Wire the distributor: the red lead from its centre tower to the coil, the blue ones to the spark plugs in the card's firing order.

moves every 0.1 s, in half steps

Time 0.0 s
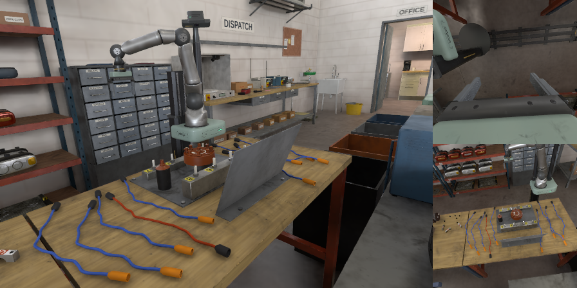C516 R373526614500600500433500426110e458450641

hold
R500494500
R500482500e500482500
R500466500e500464500
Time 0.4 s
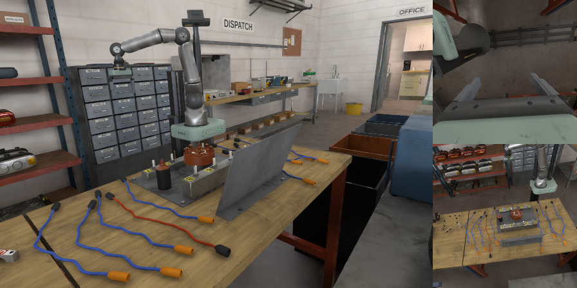C516 R373523614500600500433500426110e458449641

R500454500e500456500
R500450500e502458502
R500454500e500460502
R500462500e500460500
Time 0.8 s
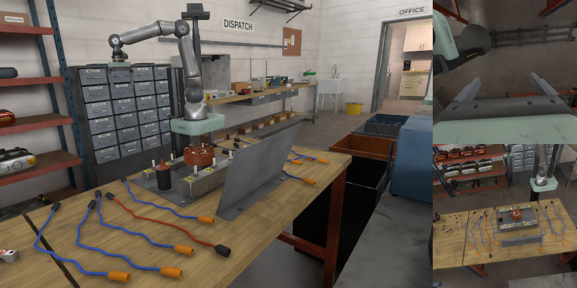C516 R373512614500600500433500426110e458439641

R500470500e499460496
R500482500e499470496
hold
hold
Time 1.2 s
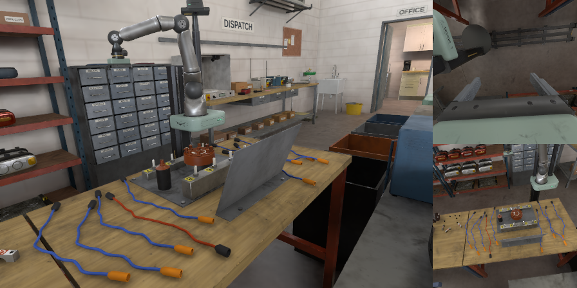C516 R373509614500600500433500426110e457433641

hold
hold
R505502497502500500460
R532514477511500498460
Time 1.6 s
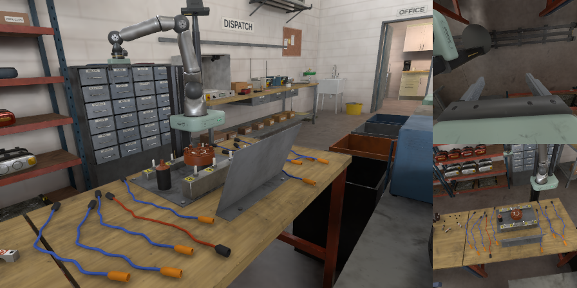C516 R374510613500600501432501426077e458433641

R562528456519498495460
R576532448521498494465
R580530449521500494500
R584526452521500496500
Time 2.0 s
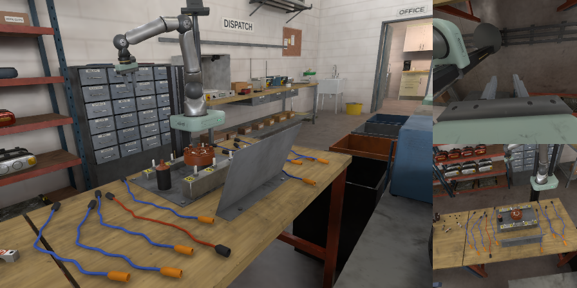C516 R391517602504598518433516427035e462433638

R585524454521498498500
R586520458518498499500
R590518461516500501500
R592514463514500500500
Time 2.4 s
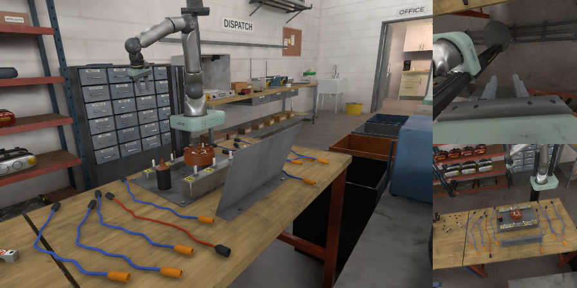C516 R411521593504595531434526430035e467434636

R593512467512500500500
R595512470510500502500e527500499
R595510470508500503500
R596508472
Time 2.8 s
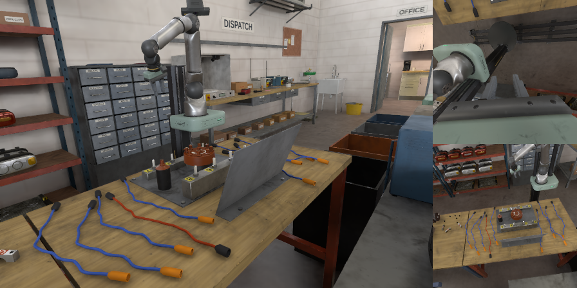C516 R432524586502592538433529432035e472434635

R596508474504500501500
R596508476502500500500
R598510474500500502500
R597510478498500502500
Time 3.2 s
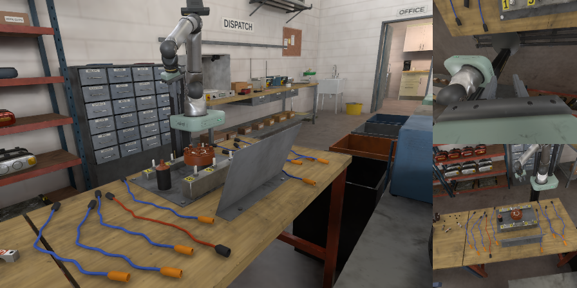C516 R454525580500592539433529432035e476434636

R599510479496500501500
R599510481494500501500
R600508483492500501500
R600508485490500500500
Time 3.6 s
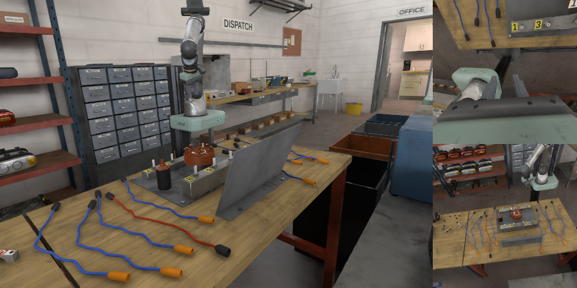C516 R477528576499594534433524430035e480434638

R600508485488500500500
R599506489486500500500
R601504491484500501500
R601502493480500501500
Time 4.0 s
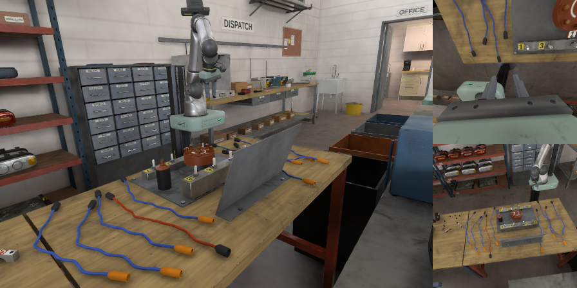C516 R499529574498597523433515428035e484434640

R600502495478498500500
R599500501475498502500
R599498503473500503500
R598494507471500503500
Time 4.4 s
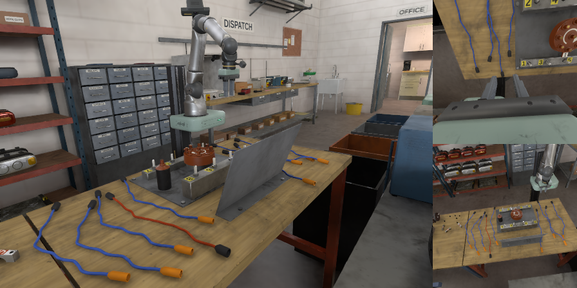C516 R522529574495600503433499426035e486433645

R592492508471498503500
R556494506482498501500
R518498501
hold
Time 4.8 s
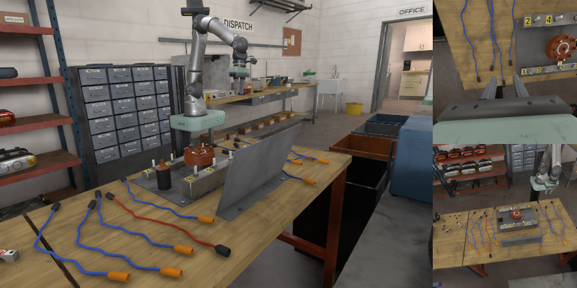C516 R532528575495600492434491426035e487433647

hold
hold
B500496500
B500490500
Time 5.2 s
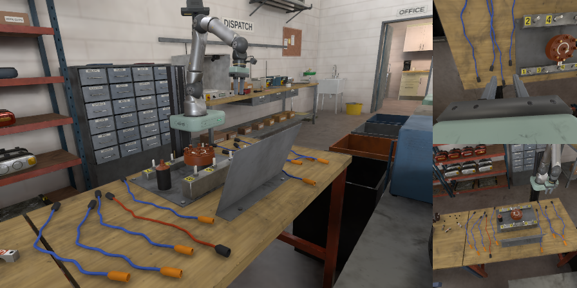C516 R531528574495600492434491426035e487433647

B500483500
B500476500
B500469499
B500463499
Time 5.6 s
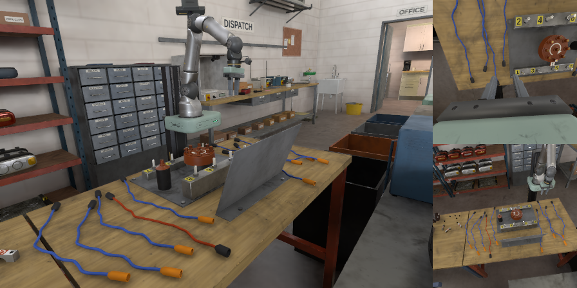C516 R523528565495600492434491426035e480433639

B500457500
B500452500
B500447499
B500443499
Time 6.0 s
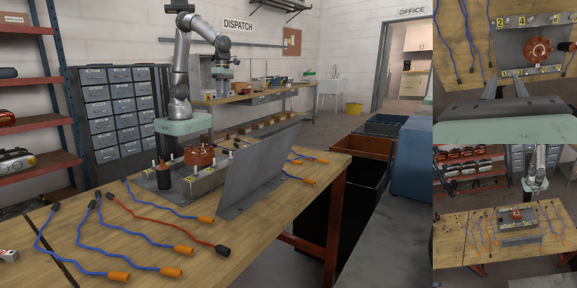C516 R508528549495600492433491426035e465433623

B500439499
B500435499
B501433499
B501432499
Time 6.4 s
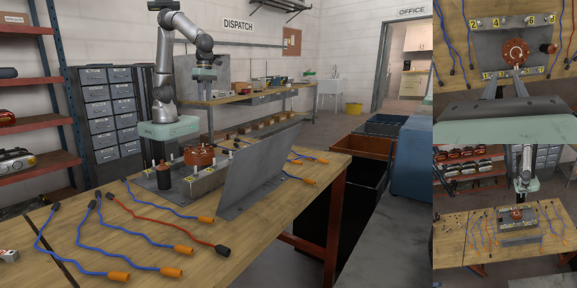C516 R488528527495600493433491426035e446433602

B500430499
R498500502 B500430500
B501430500
B501431499
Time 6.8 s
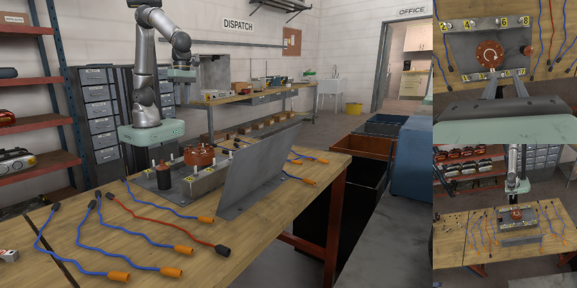C516 R466528503495600493433491426035e425433579

B500433499
B500436499
B501439499
B501443499
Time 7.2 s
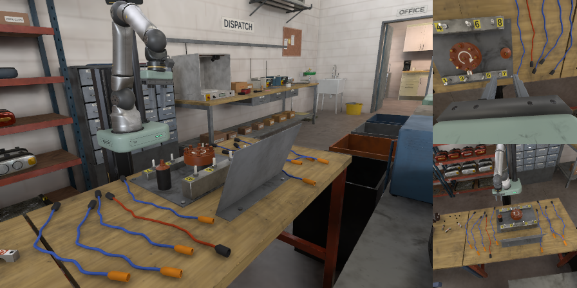C516 R447528482495600493433491426035e405433557

B500447500
B500452500
B501458499
B501464499
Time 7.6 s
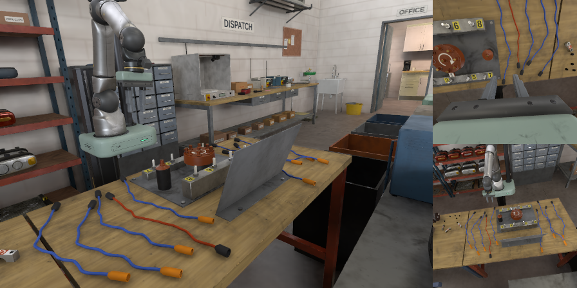C516 R433528467495600493433491427035e390433541

B500470500
B500476500
B500483500
B500490500
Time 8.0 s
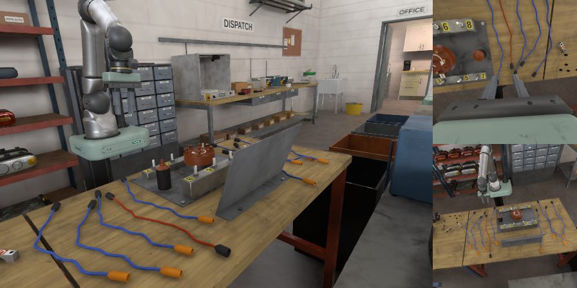C516 R426528460495600493433491427035e383433533

hold
hold
hold
hold
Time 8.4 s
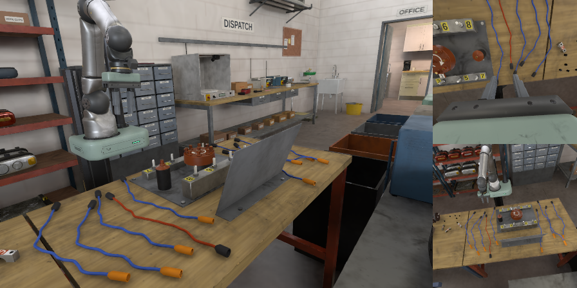C516 R426528460495600493433491427035e382433532

R498506500502500502500
R488538500508502510500
R476572498517502517500
R470588495523502522500
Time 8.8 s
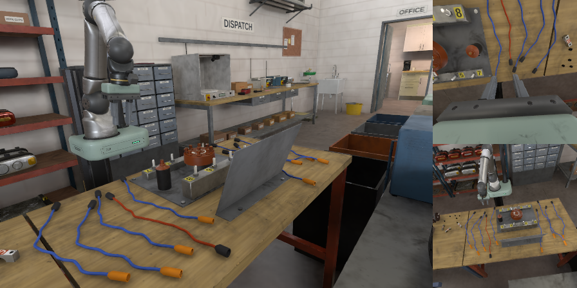C516 R422539459485599502433491426035e389435528

R470588497523502522500
R470588499521502522500
R470586499521500522500
R472586497523500522500
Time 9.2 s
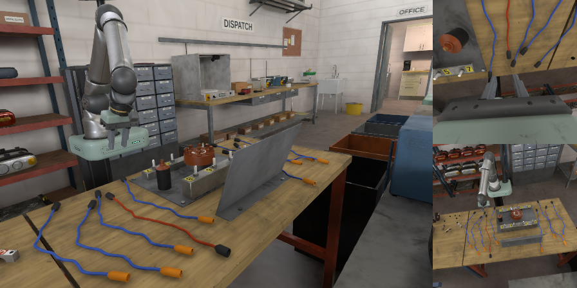C516 R416558459468593518434492425035e405445515

R474586499523500520500
R472586497523500520500
R472586497523500520500
R474586498525500519500
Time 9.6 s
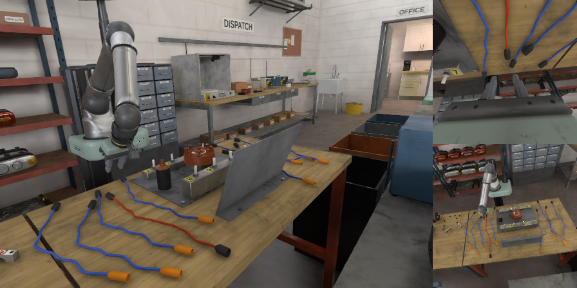C516 R409578458454582535435496424035e418462500

R474584498526500517500
R474580498520500514500e534590447
R476570500516500511500
R486542502
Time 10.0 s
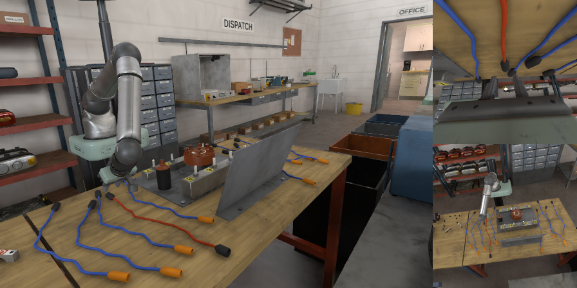C516 R404594458446570547435501424035e425481488

R496514499502500502500
hold
hold
R493516505
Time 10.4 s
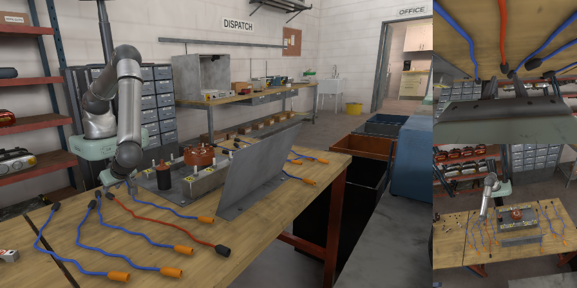C516 R404595458446570547435500424035e426483487

R488532510
R488538510500498498500
R490534508498498498500
R495520507
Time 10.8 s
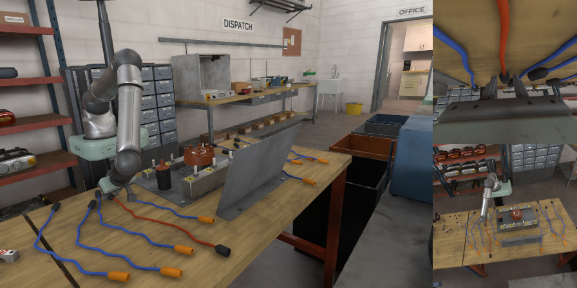C516 R401603460446571546435500424035e427487485

hold
R500500500
R500500500500500500465
hold
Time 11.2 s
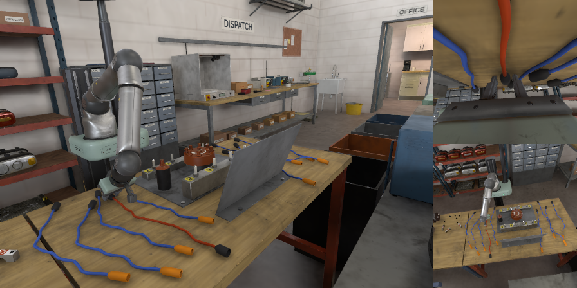C516 R401603461446571546435500424021e427487485

hold
hold
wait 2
R503468509499498492500
R504436521499494484500
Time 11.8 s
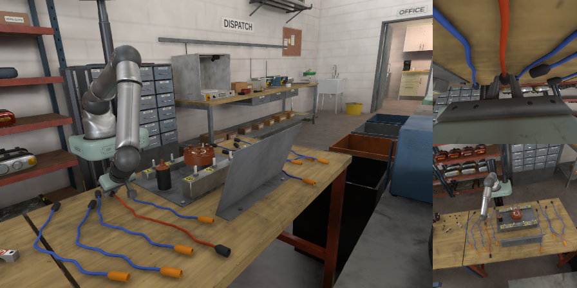C516 R402598462449573545436503423021e426484486

R508428534496490475500
R515434541495488469500
R518440546496486467500
R518446546496484467500
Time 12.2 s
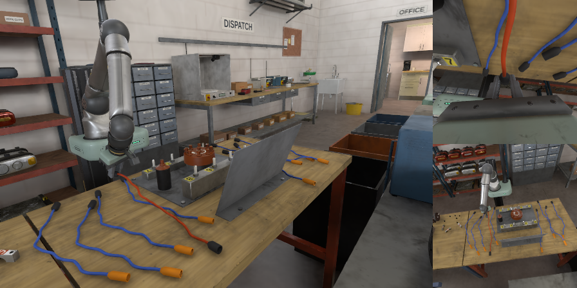C516 R405584471464585537447514416021e415461497

R522452547496484467500
R524454549496484467500
R528454551496484467500
R532456552495484469500
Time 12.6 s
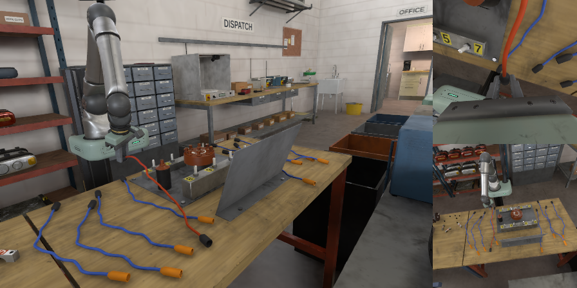C516 R411574483482594530463522410021e400445509

R537458553495484469500
R545458557496484467500
R553460560498482467500
R560462563498482467500
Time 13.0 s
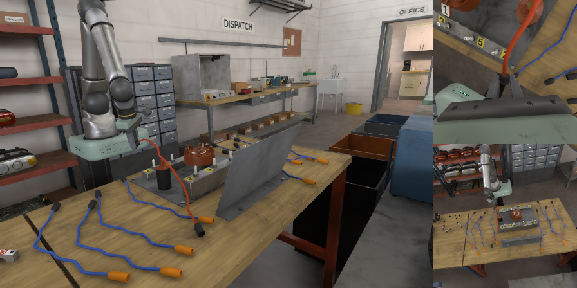C516 R422565496502597526482526405021e387436522

R568468565498482467500
R572474563500482465500
R577482558500484465500
R582488553498484467500
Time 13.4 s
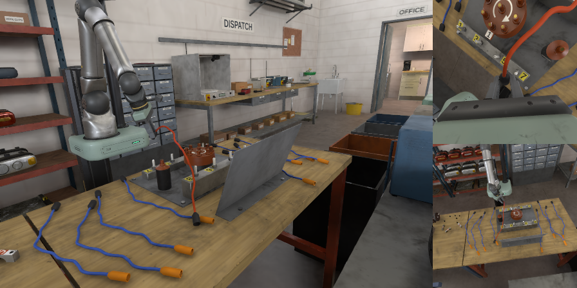C516 R438559509523594526501526404021e381433530

R583496547498482467500
R585502539498482465500
R585506527496482465500
R585510515494482466500
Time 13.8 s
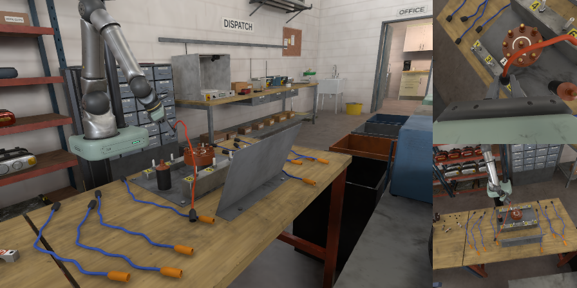C516 R457560517542586528521521404021e386435527

R583512502493482468500e546522457
R581514492493480468500e549528452
R580516483493480468500
R577520475491480470500
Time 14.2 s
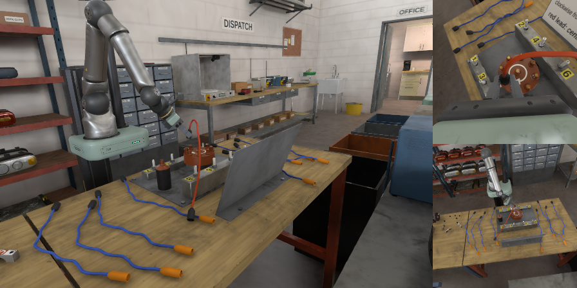C516 R474563515557576531539509408021e396440517

R563530474492484474500
R547536478493488481500
R525524486496494489500
R509508495
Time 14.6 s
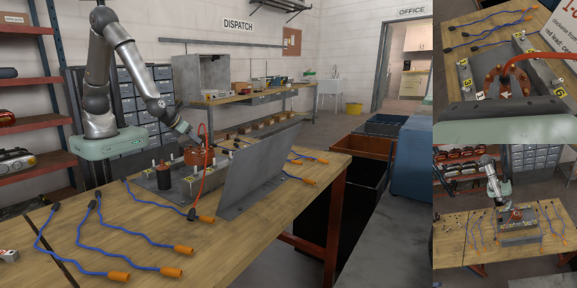C516 R483569512563571533546500411021e404448506

hold
hold
hold
hold
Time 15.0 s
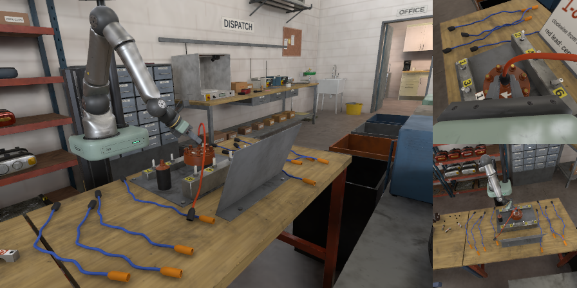C516 R483569512563571533546500411021e404449506

hold
hold
R498512498499498496500
R497522495499498494500
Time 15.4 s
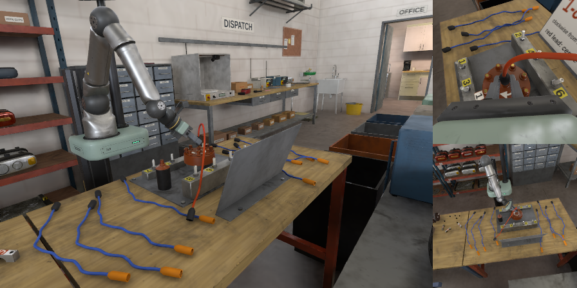C516 R482571512564570533547499412021e404449505

R497528495501498496500
R498528500
R502524500
R502520500498500502500
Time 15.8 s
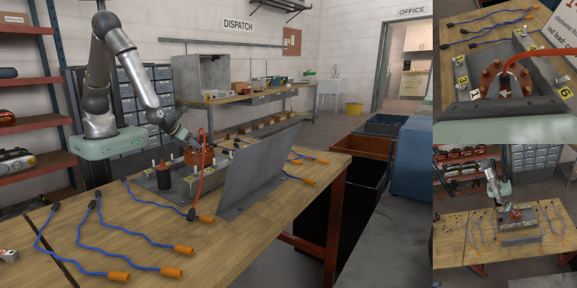C516 R482576511564569534548498412021e407453501

R502518500
R502518500497502504500
R504520501
R504520501499500504500
